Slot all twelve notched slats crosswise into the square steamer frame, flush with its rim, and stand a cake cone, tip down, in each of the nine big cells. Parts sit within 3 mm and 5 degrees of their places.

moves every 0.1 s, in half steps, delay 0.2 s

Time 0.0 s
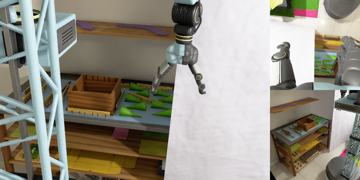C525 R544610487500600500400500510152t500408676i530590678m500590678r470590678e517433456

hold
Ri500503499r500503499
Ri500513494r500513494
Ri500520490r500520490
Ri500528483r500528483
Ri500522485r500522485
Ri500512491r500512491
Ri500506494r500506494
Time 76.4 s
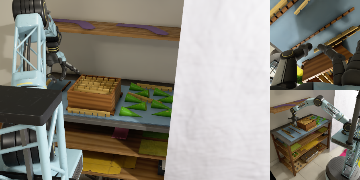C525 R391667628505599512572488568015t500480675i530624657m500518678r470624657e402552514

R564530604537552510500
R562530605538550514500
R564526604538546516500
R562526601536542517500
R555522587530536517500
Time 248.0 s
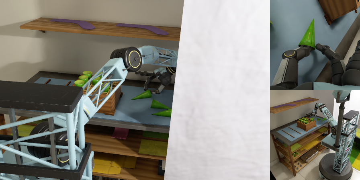C525 R526684635434575506448449569002t500485675i530624657m500511678r470625657e492607551

Rt500501500m500497499
Rt500505497i500496503m500490495r500496504
R500488500t500510495i500493506m500482491r500493506
R500464500t500512494i500493506m500480490r500493506
R497442494498504500500i500492506r500492506
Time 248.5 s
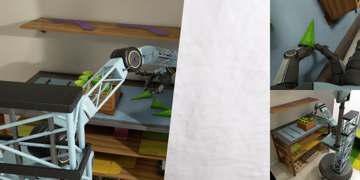C525 R526684635434575506448449569000t500488676i530622659m500508678r470623658e492607551

R491432485488516505500t500512495i500492506r500492506
R482434476475528512500i500492506r500492506
R475444468464540518500i500492505r500492505e481454486
R470454461456548520500i500492505r500492505e473450487
R464460459452550521500i500492505r500493504
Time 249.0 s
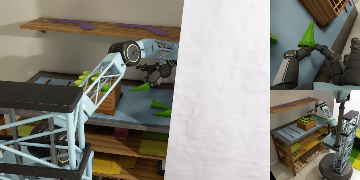C525 R523669632431572507462456581000t500488675i530611668m500507678r470611668e491599548

R462466459448548519500i500492504r500492504e479446474
R458468464445548517500e479444472
R456466464445546513500i500496502r500494503
R451466467445546509500i500495502r500494503
R449464467442546508500
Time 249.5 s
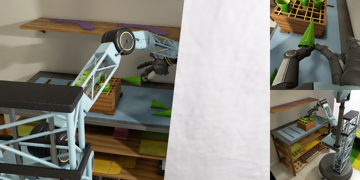C525 R513659621423563510511497599000t500488675i530599674m500507678r470600674e483584542

R449462467442546508500
R449462469442546506500
R447462469442546504500e436452478
R447462467444548503500e433454476
R447462467444548503500
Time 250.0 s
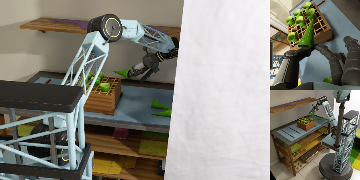C525 R499649613424564511549546574000t500488675i530595676m500507678r470595676e469569536

R447462467444548503500
R445462467446548503500
R445464467446550505500
R445464467446550505500
R445466467446550503500
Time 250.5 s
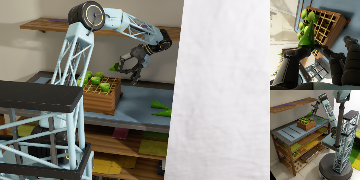C525 R485639604427567512568572514000t500488675i530595676m500507678r470595676e452556527

R445466467448550503500e443462453
R445466469448552503500e445466451
R443470471448554505500
R443472471450554505500
R443474471452552505500
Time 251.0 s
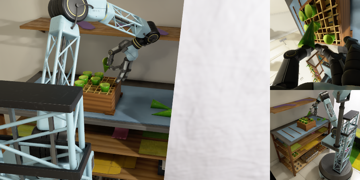C525 R470630595431571513556565448000t500488675i530595676m500507678r470595676e438545514

R441482475452552505500
R438490478452554507500
R438502482455552508500
R445518487461546508500
R453530492470536505500
